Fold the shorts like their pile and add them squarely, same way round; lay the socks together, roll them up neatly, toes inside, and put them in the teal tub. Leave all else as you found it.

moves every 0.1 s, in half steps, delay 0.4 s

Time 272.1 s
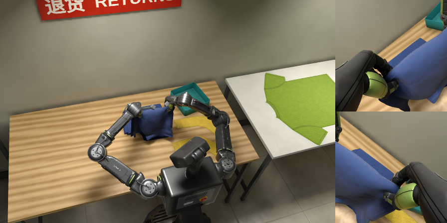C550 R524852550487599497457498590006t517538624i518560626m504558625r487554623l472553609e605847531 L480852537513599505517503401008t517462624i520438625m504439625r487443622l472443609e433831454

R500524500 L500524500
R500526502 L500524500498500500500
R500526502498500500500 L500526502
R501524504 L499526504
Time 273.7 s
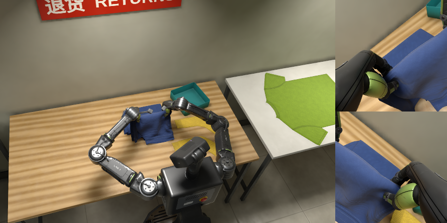C550 R520872558488599493456501590006t517538624i518560626m504558625r487554623l472553609e606858531 L477872544514599502517499401008t517462624i520438625m504440625r487443622l472443609e432840457

R496510517500500500500 L496510517
R496510517 L495510515500500500500
R495508515 L495508515
R497508515500500500500 L497508515
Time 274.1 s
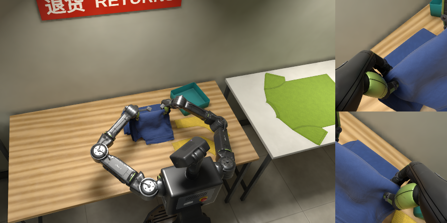C550 R519875563488599492456502590006t517538624i518560626m504558625r487554623l472553609e604859531 L475875550514599501518498402008t517462624i520438625m504440625r487443622l472443609e434841461

R499508515 L497508515500500500500
R497508513498500500500e496498499 L497508513
R496506511e494498499 L496506511
R498506511e494496501 L496506511
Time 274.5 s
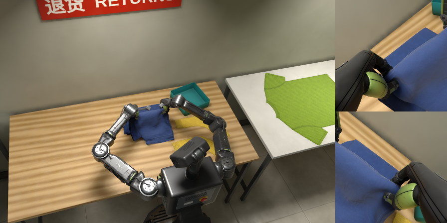C550 R517877567488599492456502590006t517538624i518560626m504558625r487554623l472553609e602860531 L474877554514599500517498402008t517462624i520438625m504440625r487443622l472443609e435842463

R498506509e492504500 L498506511498500498500
R500504510e494504499 L500502508
R500504508 L499502506
R501502504 L498502502
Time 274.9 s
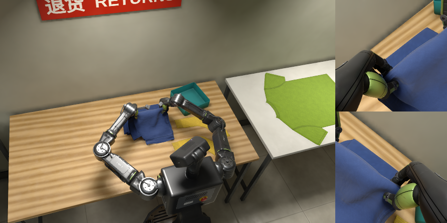C550 R517879570488599491456503590006t517538624i518560626m504558625r487554623l472553609e601860531 L473879557514599500517498402008t517462624i520438625m504440625r487443622l472443609e437843465

L500498500
hold
hold
hold
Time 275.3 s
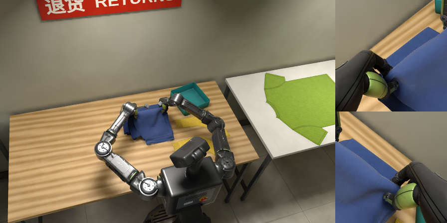C550 R516882573488599491456503590006t517538624i518560626m504558625r487554623l472553609e600861531 L472881559515599499517496402008t517462624i520438625m504440625r487443622l472443609e438844467

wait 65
R500500502 L501500504
R499502506 L500502508
R498506511 L498504511
R497506513 L496506511
R497506513 L496506511
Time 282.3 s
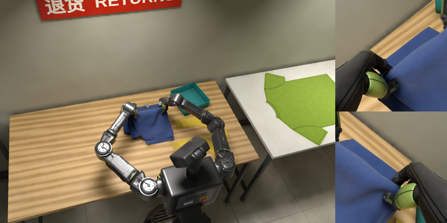C550 R516882573488599491456503590006t517538624i518560626m504558625r487554623l472553609e600861531 L472882559515599499517496402008t517462624i520438625m504440625r487443622l472443609e438844467

R497508513 L497508513
R497510513 L497508515
R497510515 L495508515
R498510517 L496510517e510502510
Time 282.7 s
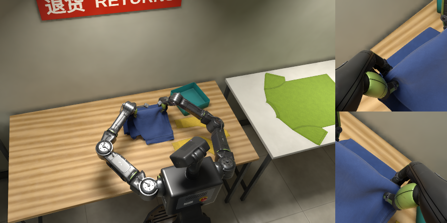C550 R515883576488599491456503590006t517538624i518560626m504558625r487554623l472553609e599861530 L471883562515599499517496402008t517462624i520438625m504440625r487443622l472443609e439845468

R496510517 L496512517e514498515
R496512517 L496512517e513502512
R496512517 L496512517e513510514
R496512519 L496512517
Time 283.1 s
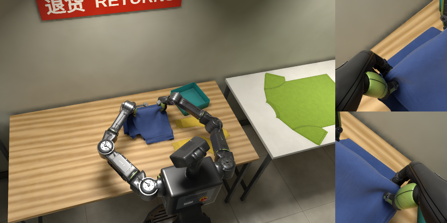C550 R514885578488599491456503590006t517538624i518560626m504558625r487554623l472553609e597861530 L470885565515599499517496402008t517462624i520438625m504440625r487443622l472443609e441847470

R496514519 L496514517
R496516517 L496514517
R496512517 L496512519
R498512517 L494514518502498502500
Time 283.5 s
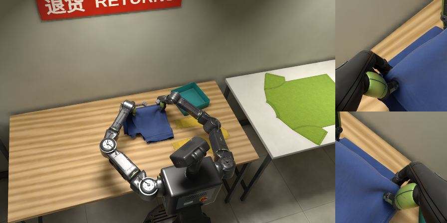C550 R512889583488599491456503590006t517538624i518560626m504558625r487554623l472553609e594862530 L469889570515599499517496402008t517462624i520438625m504440625r487443622l472443609e444847473

R498514517 L496514517
R498514517 L495514515
R495514515 L497514515500500500500
R495512515 L497514515
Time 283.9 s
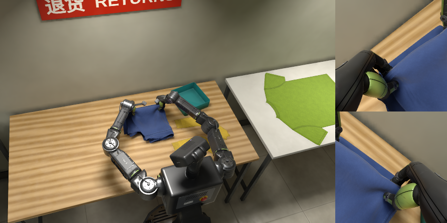C550 R511892587488599491456503590006t517538624i518560626m504558625r487554623l472553609e591862529 L468892574515599499517496402008t517462624i520438625m504440625r487443622l472443609e447849476

R497512513 L497512513
R498512511502500498500 L497510513
R498512511 L496510511
R498510511 L498510509
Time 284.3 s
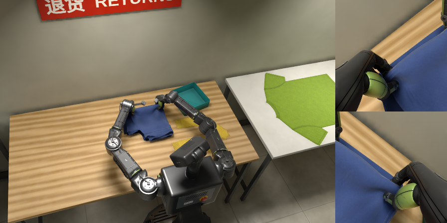C550 R510896591488599490456503590006t517538624i518560626m504558625r487554623l472553609e587862529 L466896578514599499518497402008t517462624i520438625m504440625r487443622l472443609e450851479

R498508509 L498510509
R500508508 L498510509
R499506506 L499508506
R501504504
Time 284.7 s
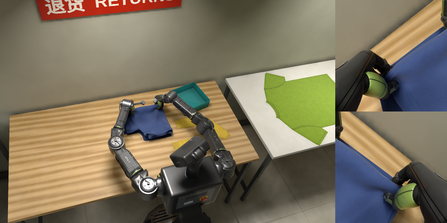C550 R509899594489599491456503590006t517538624i518560626m504558625r487554623l472553609e583862528 L465899581514599499517497402008t517462624i520438625m504440625r487443622l472443609e454853482

L500500500
hold
hold
hold
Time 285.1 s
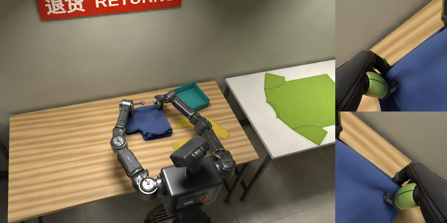C550 R508902597489599491456503590006t517538624i518560626m504558625r487554623l472553609e580861527 L464902583514599499518497402008t517462624i520438626m504440625r487443622l472443609e456854484

R502498498
hold
hold
hold
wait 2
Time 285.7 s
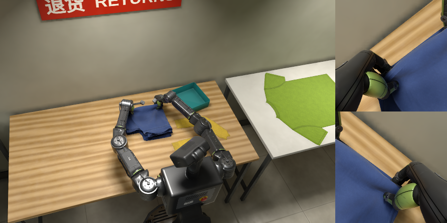C550 R508902597489599491456503590006t517538624i518560626m504558625r487554623l472553609e579861527 L464902584514599499517497402008t517462624i520438626m504440625r487443622l472443609e457854484

hold
hold
hold
hold
hold
hold
hold
hold
hold
hold
hold
hold
hold
hold
hold
hold
hold
hold
hold
hold
hold
hold
hold
hold
hold
hold
hold
hold
L502500498
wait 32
R502498500t502529486i501479492 L500500500t502473488i500517494m500508497
R500498502500500502500t500517493i502487495m500495498r501501499l500504500 L500500502502500500500t502476489i500516494
R500498502t499502499i502496498m500500499r501505499l500506500 L500500502t501482493i500513496m500506498r501501500l500499500
R500498502502500502500t498493501i502502499m500504500r501508499l500508500 L500500502502500502500t499496498i501505498m501501499r501497500l500495500
R500496502t497493500i501502499r500508499l500506500 L500498502t498505501i501500500m501499500r500495499l500493500
R500498502502502502500t497493500i501504499m500505500r500507499l500507500 L500498502502500502500t498508501i501497500m500496500r500493499l500493500
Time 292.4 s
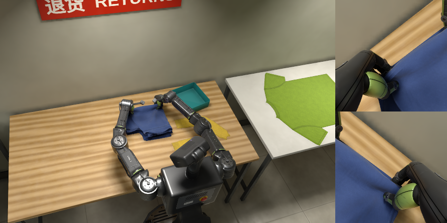C550 R508902597489599491456503590006t517538624i519560626m504558625r487554623l472553609e579861527 L464902584514599499517497402008t517462624i520438626m504439625r487443622l472443609e457854484

R500496500t498494499i500504499l500507500 L500496502504500501500t498508500i500496500m500496500r500493499l500494500
R502496500502500502500t499493500i500506500m500505500r500504500l500507500 Lt498508500i500496500m500495500r500495500l500495500
R502494500t499494500i500504501 L502496500t499507499i500495499r500496500l500495500
R502494500502500500500t500495500i500504501m500505500r500505500l500505500 L502496500502500500500t499508500i500495500m500495500r500496500l500494500
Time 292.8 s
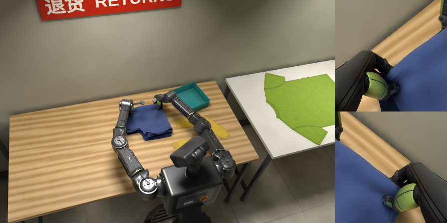C550 R508902598488599492456502590016t516531625i521562625m504562626r488563622l472562609e579861526 L464902585514599501517498402014t516467624i521438626m504438626r487439622l472437609e457855484

R500494500504500501500t501499500m500503500 L502494500504500501500i500497500
R502496500t501498500i500504500m500505500r500505500l500505500 L500494500t500503500i500496500m500495499r500495500l500495500
R502496500m500503500 L500494500m500497500
R500494500502500502500t500496500i500505500m500505500r500505500l501505500 L502494502502500500500t501502500i500496500m500496500r500495500l500495500
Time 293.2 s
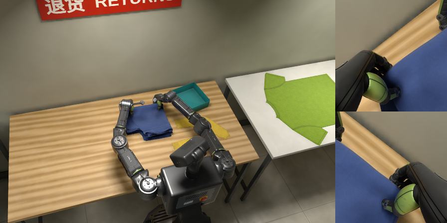C550 R507902599487599493456500590028t514524624i521568625m504567626r487567621l472569609e579861526 L464902586514599502517500402027t515475624i521433625m504433626r487433621l472431609e457855484

R500492498 L502494500i500497500m500497500
R504494499t500495500i500504500m500505500r500505500l500505500 L502494500502500502500t501504500i500496500m500495500r500495500l501495500
R502492500502500502500r500503500 L502492500
R502492498t500495500i500504499m500504499r500504500l500504500 L502492498502500502500t500505500i500496500m500496500r500496500l500496500
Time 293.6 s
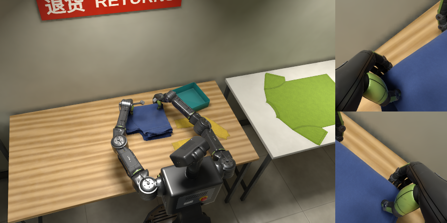C550 R507901600487599495456498590036t515521624i521573626m504573626r487573621l472575609e579861527 L463901586513599504517502402038t514480624i521427625m504427625r487427621l472425609e457855484

R502490498504500501500 L502488498504500501500
R502486500504500501500t500496500i500504500m500504500r500504500l500504500 L500486498504500501500t500504500i500496500m500496500r500496500l500497500
R502482500504500501500 L502482500504500501500
R502478500t500496500i500504500m500504500r500504500l500504500 L502478500504500501500t500504500i500496500m500496500r500496500l500496500
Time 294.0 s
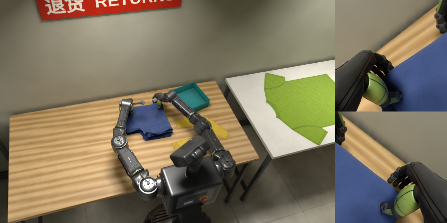C550 R507900600486599497457497590046t515516624i521577626m504578626r487578621l472580609e579861527 L463900587513599505517503402046t515483624i521423625m504422625r487422621l473419609e457854484

R503478497502500502500m500502500 L502476498504500501500
R502476498504500501500m500502500 L502476498
R503476497 L502476498502500502500
R503476495 L503476495
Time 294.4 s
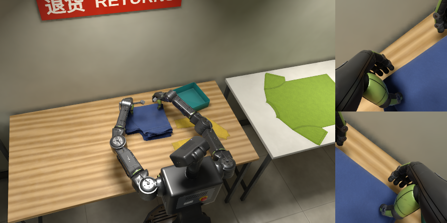C550 R507898601485599499457494590054t515513624i521581625m504582625r487582621l472584609e581861527 L463898587512599508517506402054t515487624i521419625m504419625r487418621l472416609e456854483

R503474493 L503476493
R502472491 L502472491
R504470489 L504470489
R508470488 L505470487
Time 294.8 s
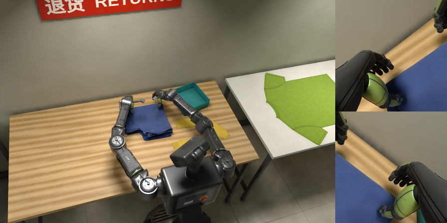C550 R507893601485599502457492590059t514510624i521584625m504584625r487585621l472587609e582860528 L463893587511599511517509402059t515490624i521416625m504416625r487416621l472413609e455852483

R507468486 L505468487
R507466484 L505466485
R506464482 L509464484
R507466484 L506468482e492480491
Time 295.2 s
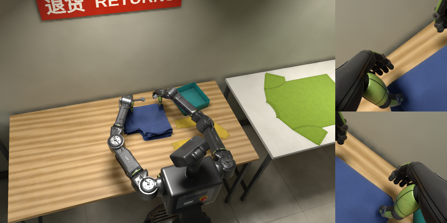C550 R507887599485599502457492590059t514510624i521584625m504584625r487585621l472587609e583857528 L464887586511599511517509402059t515490624i521416625m504416625r487416621l472413609e453850481

R506480489 L504478489
R503492495 L503490495
hold
hold
